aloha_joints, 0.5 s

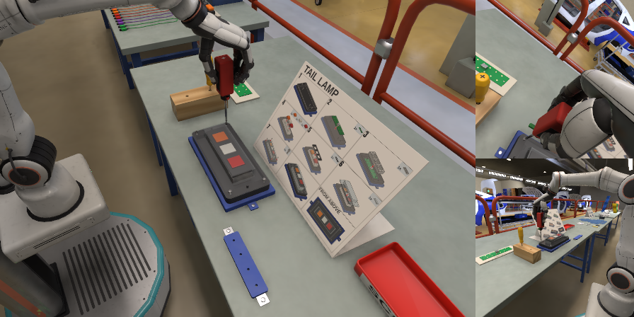R joints 21 0 86 -10 69 -33, 612 -159 1072, -1 0 -100, 99 -15 -1, 36, tips 22 36 176, 30 93 178, 6 94 178, -18 86 173, -39 89 155. Torso joints 322. Base. Camera 206 -824 1533, 39 58 -72, 83 -56 0
[0.367, 0.006, 1.493, -0.176, 1.197, -0.581, 0.26, 0.022, 0.036, 0.176, 0.030, 0.093, 0.178, 0.006, 0.094, 0.178, -0.018, 0.086, 0.173, -0.039, 0.089, 0.155, 0.322, 0.000, 0.000, 0.000]

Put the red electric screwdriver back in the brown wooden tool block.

[0.185, -0.104, 1.549, -0.324, 1.243, -0.370, 0.15, 0.025, 0.074, 0.164, 0.029, 0.069, 0.171, 0.007, 0.081, 0.174, -0.018, 0.086, 0.173, -0.039, 0.089, 0.155, 0.322, 0.000, 0.000, 0.000]
